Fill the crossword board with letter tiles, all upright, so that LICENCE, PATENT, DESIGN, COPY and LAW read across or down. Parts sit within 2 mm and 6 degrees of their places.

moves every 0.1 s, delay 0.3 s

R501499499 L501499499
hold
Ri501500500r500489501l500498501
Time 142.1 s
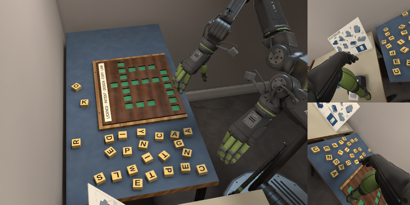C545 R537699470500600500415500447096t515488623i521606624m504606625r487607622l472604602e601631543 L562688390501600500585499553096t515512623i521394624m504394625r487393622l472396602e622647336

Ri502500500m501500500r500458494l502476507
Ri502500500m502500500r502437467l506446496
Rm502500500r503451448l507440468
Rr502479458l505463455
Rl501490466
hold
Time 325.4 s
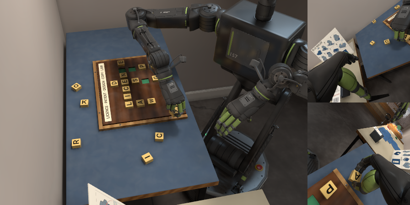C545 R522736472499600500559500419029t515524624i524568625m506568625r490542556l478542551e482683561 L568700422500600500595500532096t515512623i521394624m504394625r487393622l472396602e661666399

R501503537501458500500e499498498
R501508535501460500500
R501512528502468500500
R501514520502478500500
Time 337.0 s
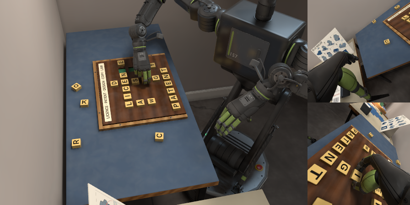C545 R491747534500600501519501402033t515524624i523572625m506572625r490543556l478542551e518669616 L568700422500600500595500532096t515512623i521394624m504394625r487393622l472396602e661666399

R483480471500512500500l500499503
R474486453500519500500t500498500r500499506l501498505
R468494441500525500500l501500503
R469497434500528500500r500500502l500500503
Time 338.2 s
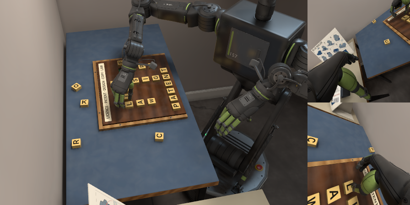C545 R471737479502600501438502422042t515519624i524575625m506575625r490541565l479540559e484681571 L568700422500600499595500532096t515512623i521394624m504394625r487393622l472396602e661666399

R536500463500530501500e503509427
R544502469500530501500e510508428
R551505475500529500500e517512432
R552507482500526500500e521510439
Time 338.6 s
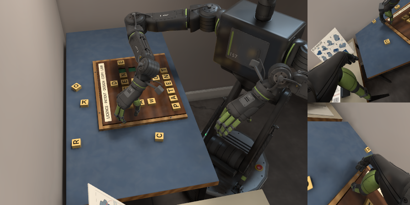C545 R480737459501600500410501456042t515519624i524575625m506575625r490540566l478539560e482686541 L568700422500600500595500532096t515512623i521394624m504394625r487393622l472396602e661666399

R547509489501522500500e521501449
R532507495500515500500e515494466
R517505499500507500500e508495483
Re502497495
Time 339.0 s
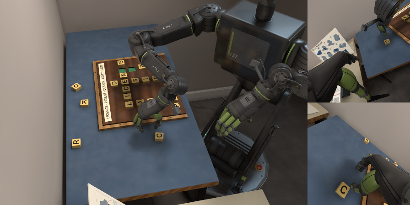C545 R498740449500600500400500491042t515519624i524575625m506575625r490540566l478539560e488689520 L568700421500600500595500532096t515512623i521394624m504394625r487393622l472396602e661666399

hold
hold
R500499501500501500500
hold
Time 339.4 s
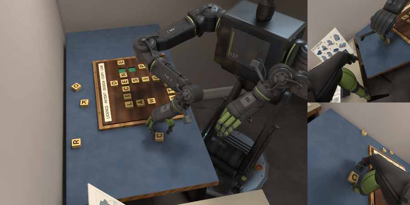C545 R508742447499600500400499505042t515519624i524575625m506575625r490540566l478539559e492688510 L568700421500600500595500532096t515512623i521394624m504394625r487393622l472396602e661666399

hold
hold
hold
R500500502
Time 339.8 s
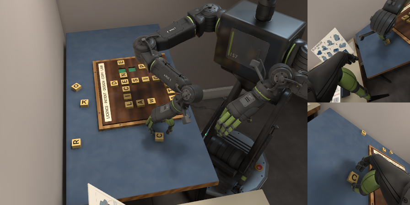C545 R508742447499600501400499506042t515519624i524575625m506575625r490540566l478539559e492687510 L568700421500600500595500532096t515512623i521394624m504394625r487393622l472396602e661666399

R500500503
hold
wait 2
R498504503
R496509504e498498503
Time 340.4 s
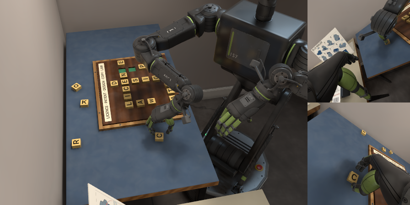C545 R507742448499600500400499506042t515519624i524575625m506575625r490540566l478539559e492688510 L568700421500600500595500532096t515512623i521394624m504394625r487393622l472396602e661666399

R497513504500501499500e498493501
R498513503t500505500i500494500m500494500e500493498
R499511502t500501500i500499500m500499500e501498498
R500507501t500507499i500497499m500497499r500500499l501500499
R500505501t500503501i500495500m500495500r500501500l501500500
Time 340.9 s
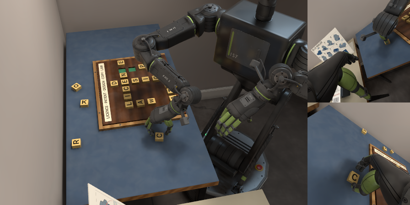C545 R506747449500600501400500506041t515519624i524575625m506575625r490540566l478539559e492686511 L568700421500600500595500532096t515512623i521394624m504394625r487393622l472396602e661666399

R500502501i500496500m500495500r500500501
Rt500499500i500501500m500501500r500500501
Rt501508498i500500499m500500499r500500499l500500499
Rt501514496i499496499m500496498r500500497l500500497
